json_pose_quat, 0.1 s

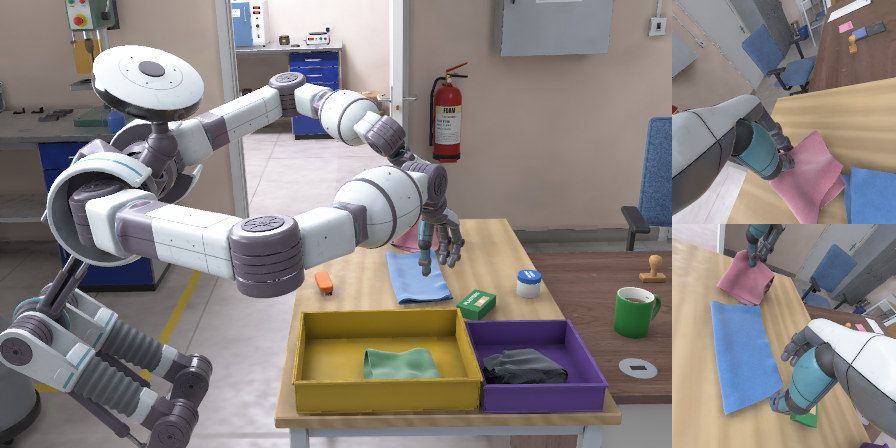R 813 -83 94, -5 -7 -100, 64 77 -8, 64, tips 21 16 153, 29 100 155, 6 100 154. L 825 249 113, 4 -1 -100, -83 -56 -3, 0, tips 23 -38 153, 31 -58 153, 6 -57 152. Base. Camera 621 -1490 757, -3 93 -37, 100 2 -3
{"right": {"position": [0.813, -0.083, 0.094], "rotation": [0.013, -0.340, -0.940, 0.040], "gripper": 0.064, "thumb": [0.021, 0.016, 0.153], "index": [0.029, 0.100, 0.155], "middle": [0.006, 0.100, 0.154]}, "left": {"position": [0.825, 0.249, 0.113], "rotation": [0.006, -0.884, 0.467, -0.018], "gripper": 0.000, "thumb": [0.023, -0.038, 0.153], "index": [0.031, -0.058, 0.153], "middle": [0.006, -0.057, 0.152]}, "base": [0.000, 0.000, 0.000]}

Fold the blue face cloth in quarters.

{"right": {"position": [0.813, -0.084, 0.094], "thumb": [0.022, 0.016, 0.153], "index": [0.029, 0.100, 0.154], "middle": [0.006, 0.099, 0.154]}, "left": {"position": [0.828, 0.246, 0.117], "rotation": [0.000, -0.858, 0.513, -0.025], "thumb": [0.025, -0.068, 0.143], "index": [0.029, -0.043, 0.146], "middle": [0.007, -0.051, 0.149]}}
